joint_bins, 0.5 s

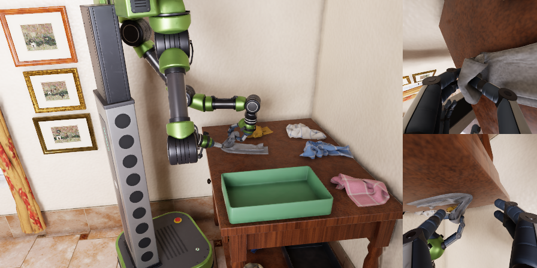R joints -69 -39 117 -66 -77 -17, 319 -64 824, 69 46 -56, -55 84 0, 89, tips 0 -54 146, 12 52 147, -12 53 147. L joints -41 28 64 -3 -99 154, 449 -37 827, -29 68 -68, 25 -63 -74, 1, tips 0 5 140, 12 -12 145, -12 -13 146. Torso joints 629. Base. Camera -327 -1252 1542, 39 81 -43, 89 -46 -5

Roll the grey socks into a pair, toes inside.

127 128 128 128 127 128 182 128 128 128 128 128 128 128 128 128 126 164 53 124 146 150 0 128 128 128 128 128 128 128 128 128 128 128 128 128
